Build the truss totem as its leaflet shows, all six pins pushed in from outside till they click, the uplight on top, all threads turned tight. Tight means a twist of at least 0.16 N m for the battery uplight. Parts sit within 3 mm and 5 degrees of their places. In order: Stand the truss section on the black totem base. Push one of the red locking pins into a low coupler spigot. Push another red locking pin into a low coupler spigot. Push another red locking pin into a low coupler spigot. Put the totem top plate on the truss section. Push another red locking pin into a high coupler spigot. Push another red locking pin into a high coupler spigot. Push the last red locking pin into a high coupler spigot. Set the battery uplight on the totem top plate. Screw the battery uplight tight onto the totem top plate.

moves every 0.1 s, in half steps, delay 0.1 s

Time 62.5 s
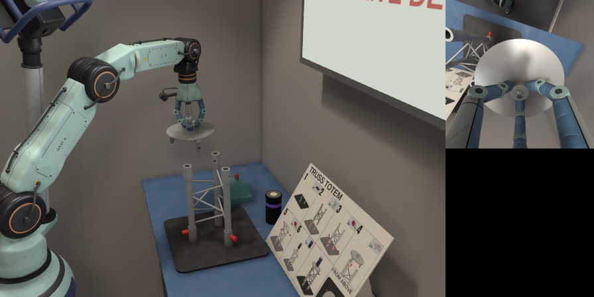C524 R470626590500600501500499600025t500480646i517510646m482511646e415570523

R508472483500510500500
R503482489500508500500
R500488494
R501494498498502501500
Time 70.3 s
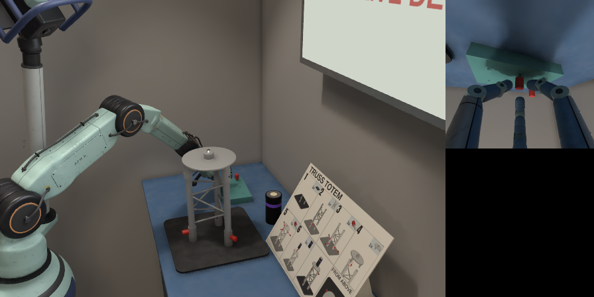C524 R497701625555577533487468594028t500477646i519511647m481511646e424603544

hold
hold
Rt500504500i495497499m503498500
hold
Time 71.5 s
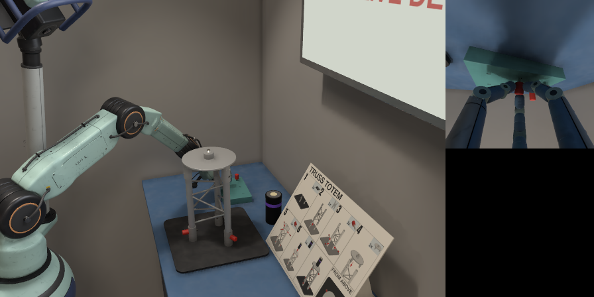C524 R497702625555577533487468594015t500483647i513507647m486508647e425604544

hold
Ri491495495
hold
hold
R500486500t500510495i487492492m512493493
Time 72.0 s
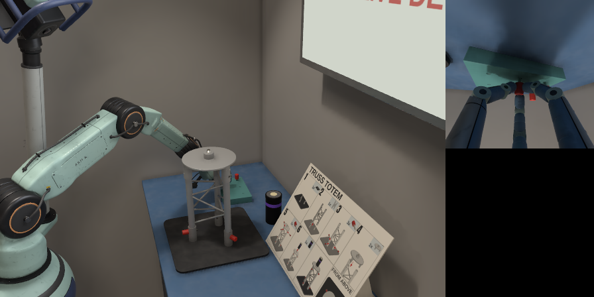C524 R497703625555577533488468594013t500485646i512507646m487507646e425604544

R500468500t500512494i485491491m514492491
R499458498501500502500m514491491
R504454493501506504500
R520458476502520508500
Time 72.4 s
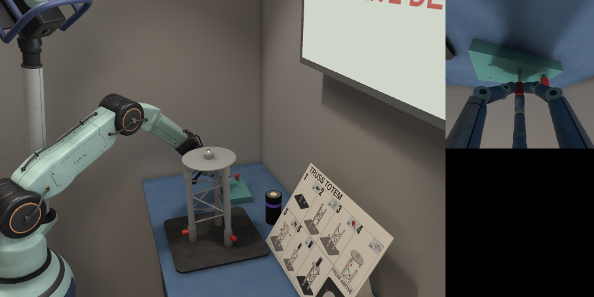C524 R497697625555577534488468594012t500485646i511507646m488507645e424600543

R534464459506536515500
R551466438511554526500
R562464423516566535500
R568458415522570542500
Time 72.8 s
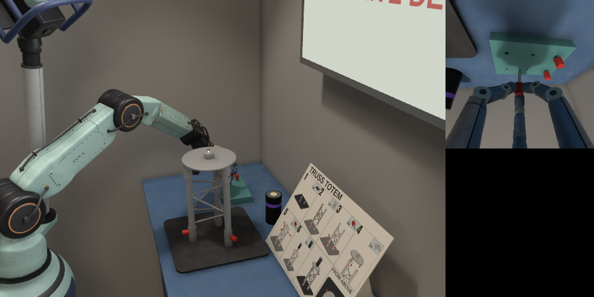C524 R504689616553582524516463592012t500485646i511507646m488507645e426597539

R566454415527566544500
R565446411530558548500
R560442409532550547500
R553442406533538545500
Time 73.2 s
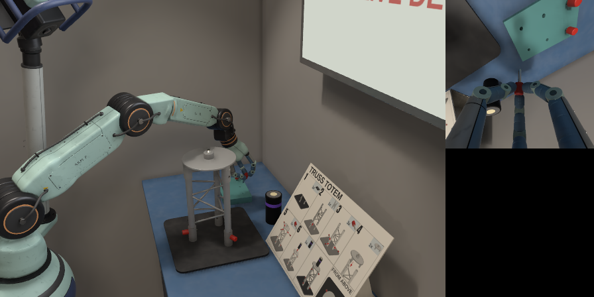C524 R518679597533592519568463563012t500485646i511507646m488507645e435597529

R545440400533528543500
R533444393532518541500
R521450388532510539500
R507456384531502537500
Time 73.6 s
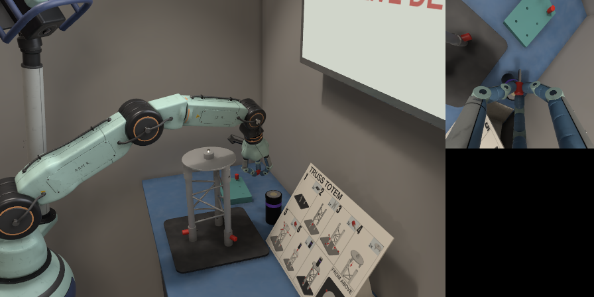C524 R526666577510593536589476538012t500485646i511507646m488507645e444597514

R492464382529498538500
R480470383529494536500
R470474386528490532500
R462478394525488530500
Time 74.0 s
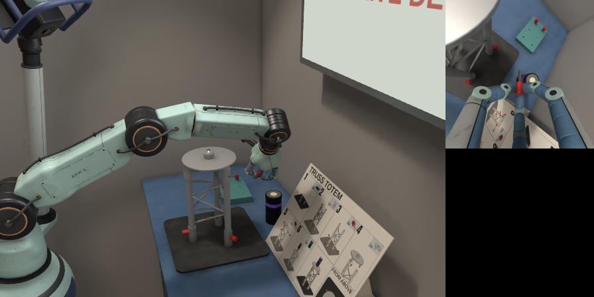C524 R525658552486582556594492534012t500485646i511507646m488507645e450597496

R457482406523488529500
R463488425519490524500
R470490444515492517500
R477496463510494512500i486490491m513492493
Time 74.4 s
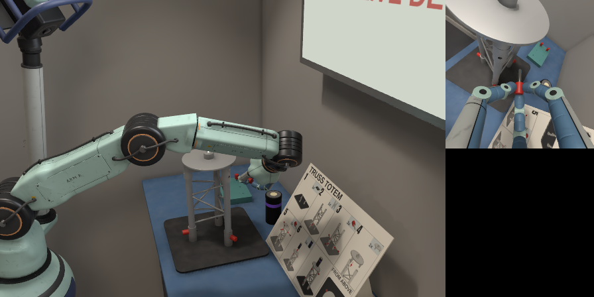C524 R516652532467567567591503541012t500485646i511507646m488506645e451597483

R483498476507494509500t500510495i488492492m511494494
R490500486504496505500t500508496i490493494m508495496
R495500491503498503500
hold
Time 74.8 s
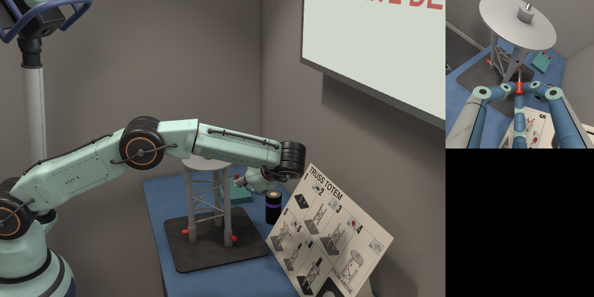C524 R513651526461561569589506545012t500485646i511506646m488507646e452597480

R499500498
hold
hold
hold
R493496506498498499500
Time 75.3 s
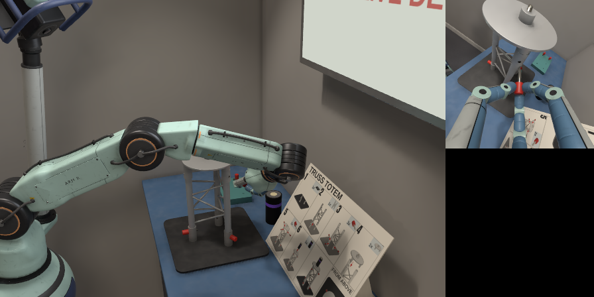C524 R512651526460560570589507545012t500485646i511506646m487507646e452598479

R488492510495496495500
R486494510495496495500
R488496510497496497500
R491498511
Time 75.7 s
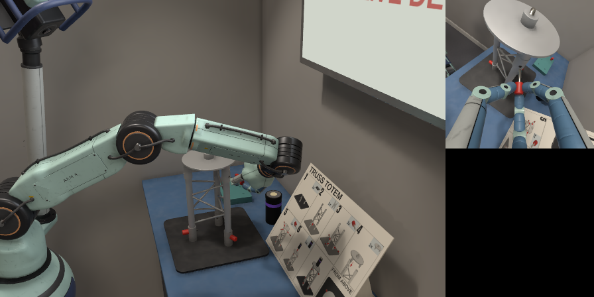C524 R510650528460563567588506547012t500485646i511506646m487507646e450594481

R493500510
R492498508
R491498507
R491500507
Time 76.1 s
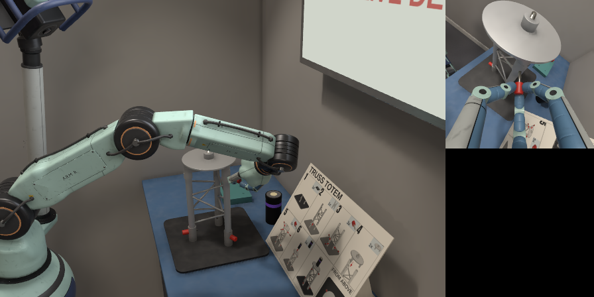C524 R508650530460563567588506548012t500485646i511506646m487507646e449592482

R493500506
R497500505
Rt500509496m510494495
Rt500511495i488492493m511493494
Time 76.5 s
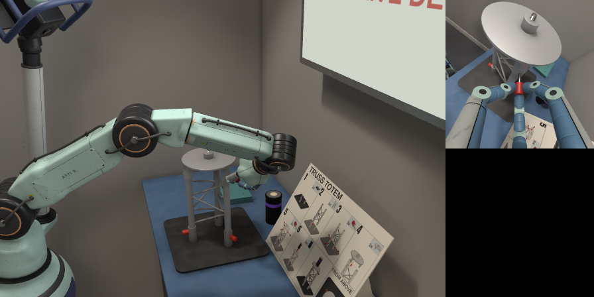C524 R507650530460563567588506548012t500485646i511507646m487507646e448590482

Rt500512494i487491491m513492492
R497500503t500515493i483488489m517490490
R493498506t500519489i478485483m522487484
R489498511t500520489i477485483m523487484
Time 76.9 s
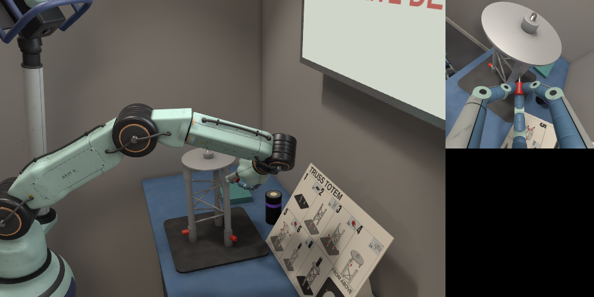C524 R507650531460563567588506548011t500485646i511506646m488507646e448590482

R485500514
R484502517i477484482
R483500515m523486484
R483500519
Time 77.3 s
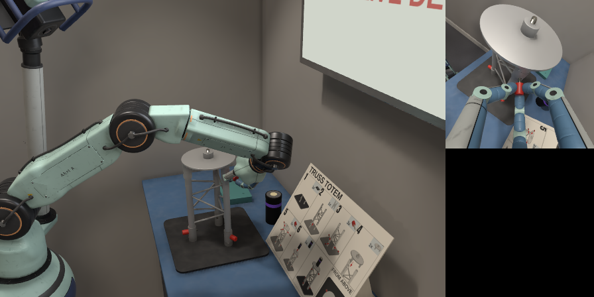C524 R505650532460563567588506547011t500486645i510507646m487507645e446587483

R481502520
R486502516
hold
hold
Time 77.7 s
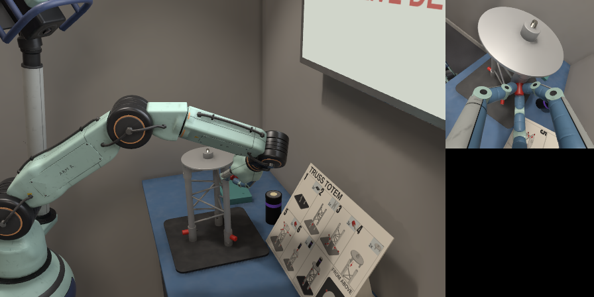C524 R503650534460563567588505547011t500486645i510507645m487507645e445585484

R497500503t500510495i488491492m513492493
R502500499t500501500i499500500m501500500
R502500499t500498500i502501500m498501500
R503500497t500497500i503502500m497502500
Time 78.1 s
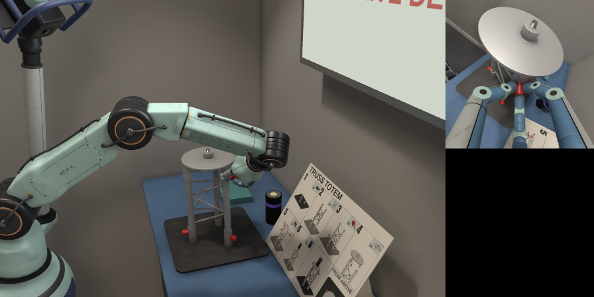C524 R503650534460563566588506548014t500485646i511508646m486508646e445586484

R511496489
R521490480t500500499i500499500m501499500
R524478475t500497500i505502500m498501500
R519464480502502499500t500496500i506502500m497502500
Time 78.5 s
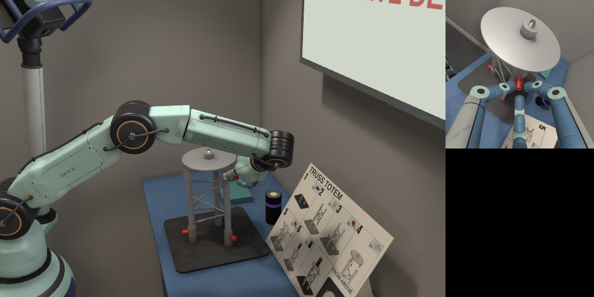C524 R506648531460563566588506548018t500483645i513509646m484509646e447588483

R504438493503504497500t500496501
R491414507502502493500t500497501i503501501
R483410519498496484500
R479418529493488475500
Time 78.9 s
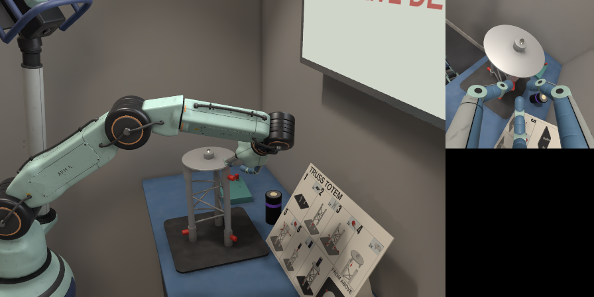C524 R507633530463564568588501547027t500478646i519511646m481511646e445585481

R476432534488484472500
R476446532486484473500
R480460524488488480500
R485472514493494490500
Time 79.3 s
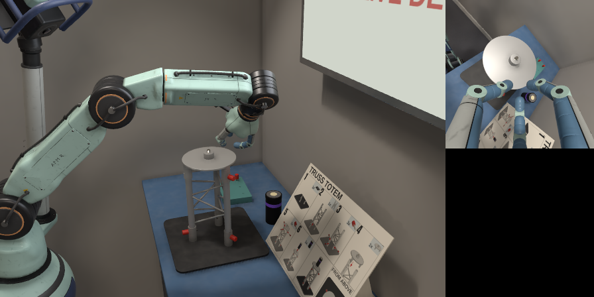C524 R502620537470576558582489556028t500478646i519511647m481511646e436574486

R491484507
R495492504498500499500
hold
R498498501
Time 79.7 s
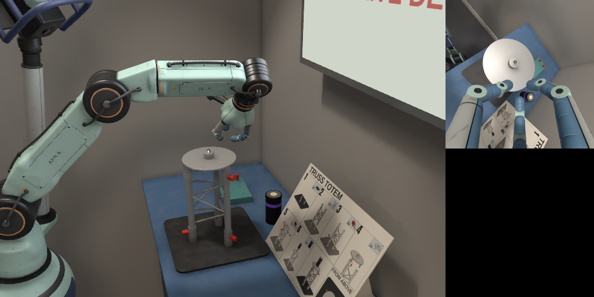C524 R500616538472579555581488558028t500478646i519511647m481511646e432570487

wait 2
B499501500
B492504500
B480510500
R495498504 B466517500
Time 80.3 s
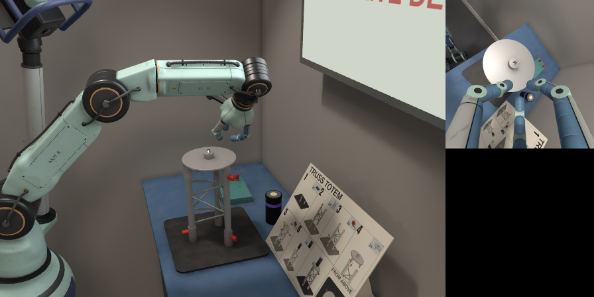C524 R500617539472578555581488558028t500478646i519511647m481511646e431570488

B456522500
B451525500
B451525500
B456522500
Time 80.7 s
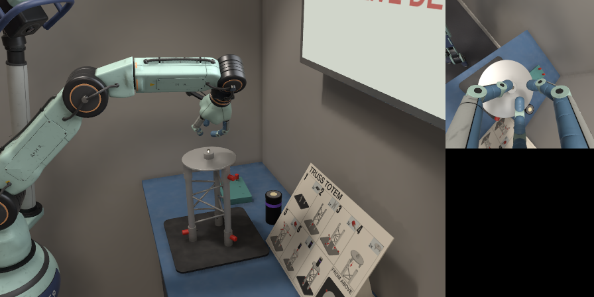C524 R483616550472579555581488558028t500478646i519511647m481511646e415570499

B466517500
B479510500
hold
hold
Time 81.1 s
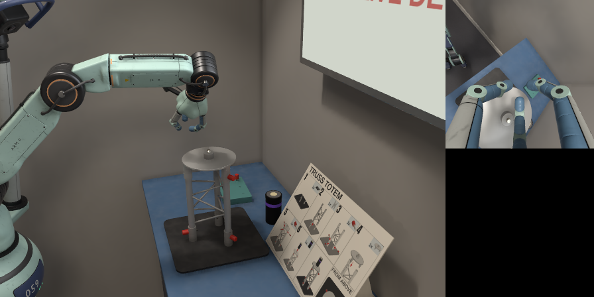C524 R468616561472579555581488558028t500478646i519511647m481511646e401570509

hold
hold
hold
hold
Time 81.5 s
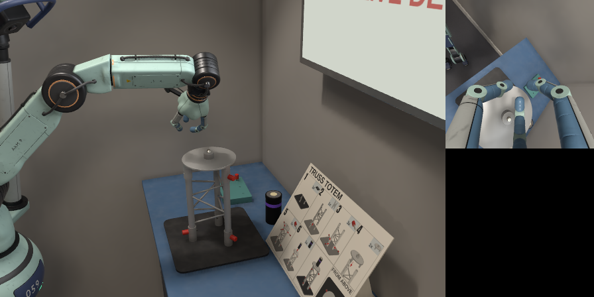C524 R470616560472579555581488558028t500478646i519511647m481511646e401570509

hold
hold
hold
R505510511498498494500
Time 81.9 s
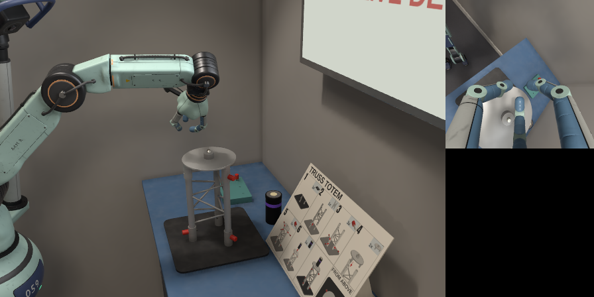C524 R469616560472579555581488558028t500478646i519511647m481511646e401570509

R511522526495496489500
R517536545493494483500
R521548563491490475500
R526560578490486470500
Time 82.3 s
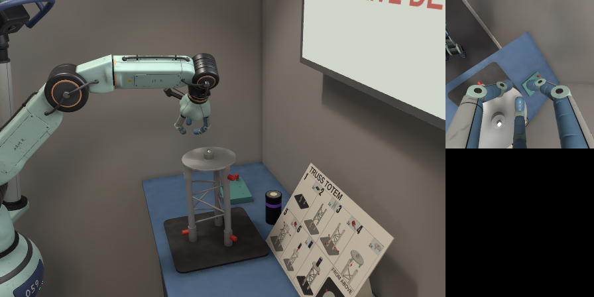C524 R472622567478583551577483561028t500478646i519511647m481511646e402571512

R529568590488482464500
R528572594490480463500
R525574597492480463500
R522576596492480465500
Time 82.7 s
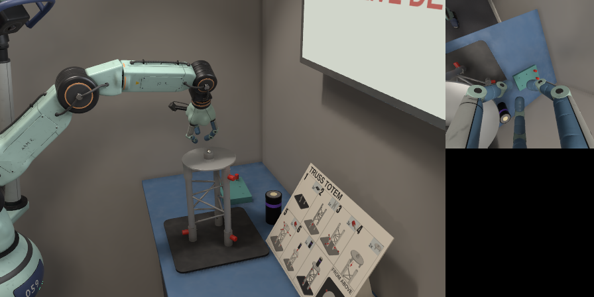C524 R478637586493590542561471573028t500478646i519511647m481511646e403576522

R520578594492478465500
R519582592492478465500
R519586590492478465500
R517590584492476465500
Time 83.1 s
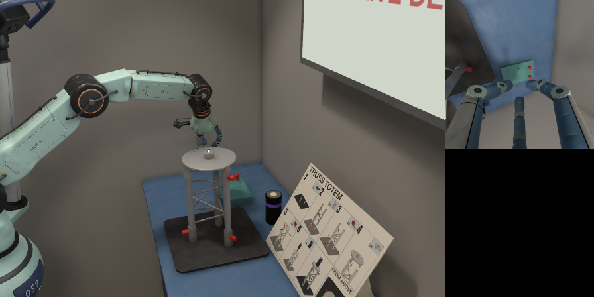C524 R483654605510593537540463584028t500478646i519511647m481511646e404583534

R520592580492476465500
R523596575494476462500
R524600572493474460500
R523592566495474458500
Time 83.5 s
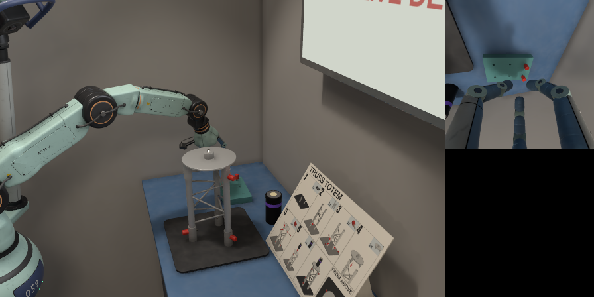C524 R488675623527590535513461591028t500478646i519511647m481511646e406595546

R521584561495474458500
R516570552496476462500
R513554540498480469500
R507536527500484479500
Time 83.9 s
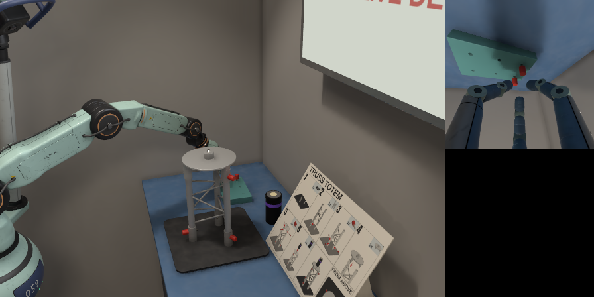C524 R493691635544582538485465593028t500478646i519511647m481511646e406608555

R505522517500490485500
R503512510499494490500
R502508508500496494500
hold
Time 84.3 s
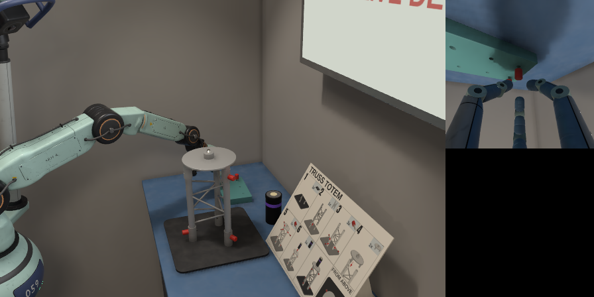C524 R494695639549577541475468591028t500478646i519511647m481511646e406612557

R500502500
hold
hold
hold
R503512497
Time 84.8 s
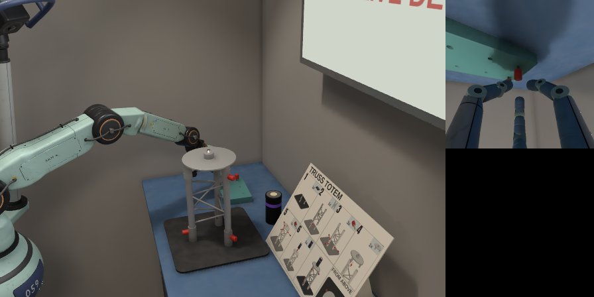C524 R494695639549577541475467591028t500478646i519511647m481511646e406613557

R505522496
R503528497
R500526500
R500520500
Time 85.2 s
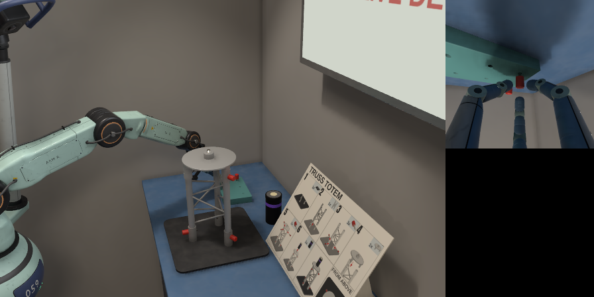C524 R494700638549577541475467591028t500478646i519511647m481511646e406615557

R500512500
R500508500
hold
R500500500
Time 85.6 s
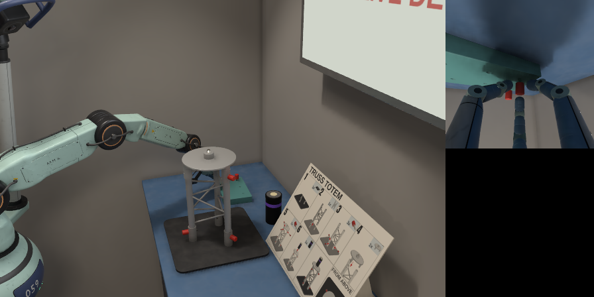C524 R494703639549577541475467591028t500478646i519511647m481511646e407618558

Rt500505500i496497500m503498500
hold
Rt500505500i496497500m503498501
Rt500505500i495498500m504498500
Rt500505500i495498500m504498500
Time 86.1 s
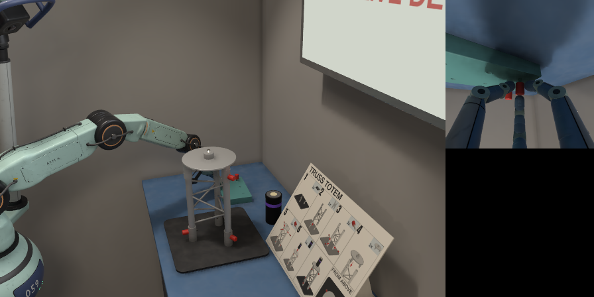C524 R494702639549577541475467591020t500483647i516509647m484509646e407618558

Rt500505500i495497500m505498500
Rt500501499i497498498m502499499
Rt500504497i493495495m506496496
Rt500508496i489493493m510494494
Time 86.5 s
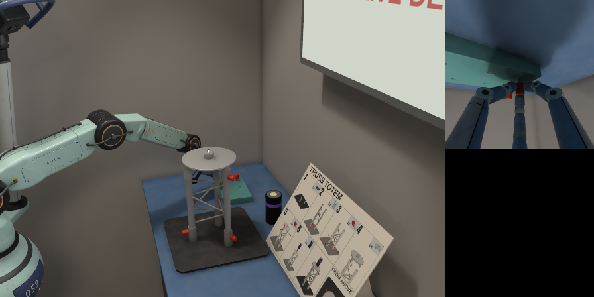C524 R494702639549577541475467591015t500486647i513508648m486508647e407617558

Rt500508496i490494494
Rm509496496
Rt500505498i494496497m506497498
Rm506497497
